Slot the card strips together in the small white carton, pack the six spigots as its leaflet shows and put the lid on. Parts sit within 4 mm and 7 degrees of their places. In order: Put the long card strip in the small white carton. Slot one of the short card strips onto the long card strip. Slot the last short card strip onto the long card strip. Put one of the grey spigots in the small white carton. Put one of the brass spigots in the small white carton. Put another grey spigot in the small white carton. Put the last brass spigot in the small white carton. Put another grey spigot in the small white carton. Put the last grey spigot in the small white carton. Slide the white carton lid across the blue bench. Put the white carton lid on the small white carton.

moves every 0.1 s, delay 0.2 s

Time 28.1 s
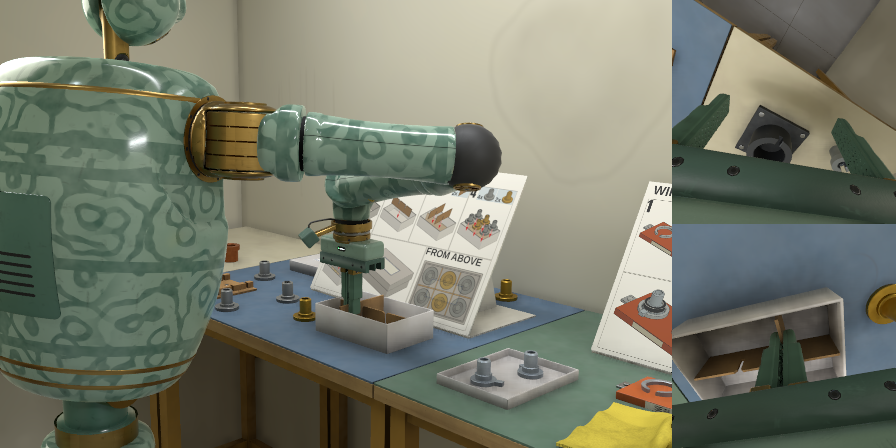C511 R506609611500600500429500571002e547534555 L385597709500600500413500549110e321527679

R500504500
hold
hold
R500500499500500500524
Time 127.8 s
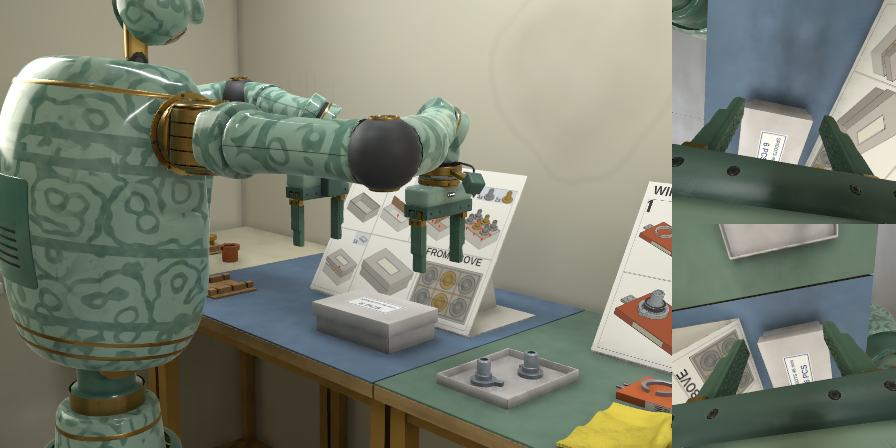C511 R540581586500600501430501429080e516529517 L491582634500600501571499571081e449521693

hold
hold
R500500501
hold
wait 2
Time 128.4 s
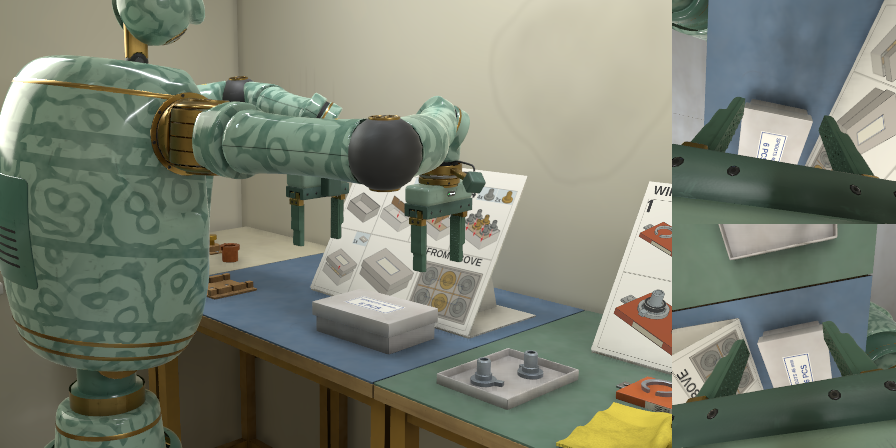C511 R540582587500600501430501429080e516529517 L491582634499600501571500571081e449521693

hold
hold
hold
hold
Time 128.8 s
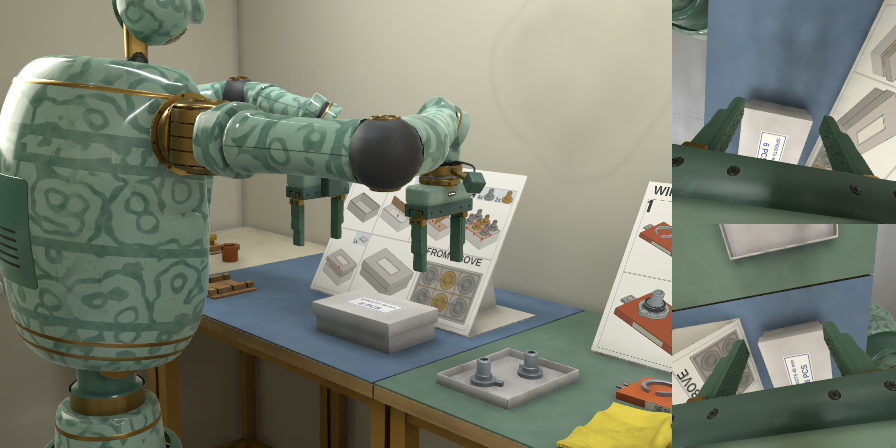C511 R540582587500600501430501429080e516529518 L491582634499600501571500571081e449521693

hold
hold
hold
hold
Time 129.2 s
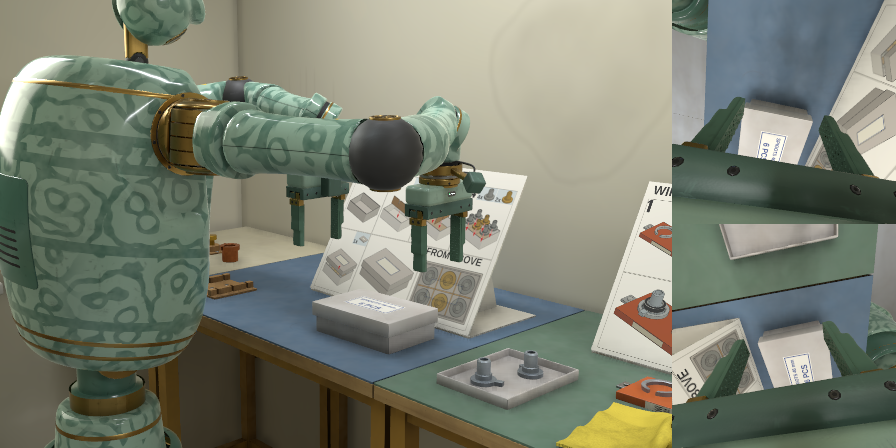C511 R540582587500600501430501429080e516529518 L491582634499600501571500571081e449521693

done
